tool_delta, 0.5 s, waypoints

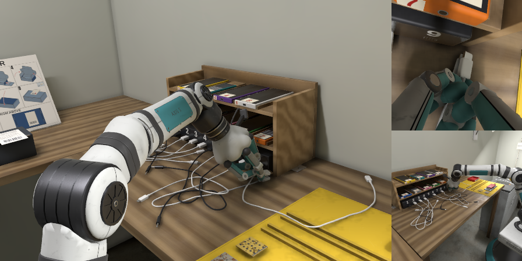R 120 439 858, 56 82 11, 0 13 -99, 4, tips 0 -4 143, -20 7 91, 6 10 148, 14 3 116, 10 -9 116. Base. Camera 459, -2 34 94, 100 7 0

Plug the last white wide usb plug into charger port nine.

R485479492504509485496t500503498i500500503m499497499r499495496l503503495 B500500500
